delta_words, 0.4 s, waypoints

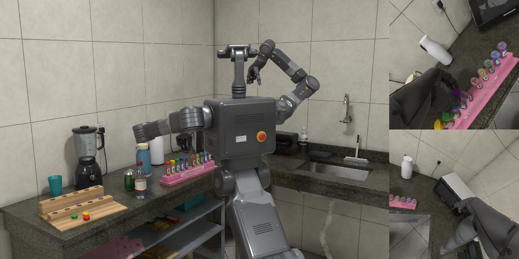R 338 142 2080, 0 100 0, -40 0 92, 96, tips 15 -12 123, 21 106 124, 4 106 125, -13 107 122, -28 104 102. L -56 523 2008, 0 100 -1, 49 -1 -87, 20, tips 14 -29 124, 24 -64 125, 6 -63 124, -10 -43 56, -22 -42 51. Base. Camera 681, 0 19 98, 100 1 0

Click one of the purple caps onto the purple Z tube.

R right 0 tipaway 0 L left 2 down 11 close 15t501490498i499508498m500502500r500500500l501500500 B500500500
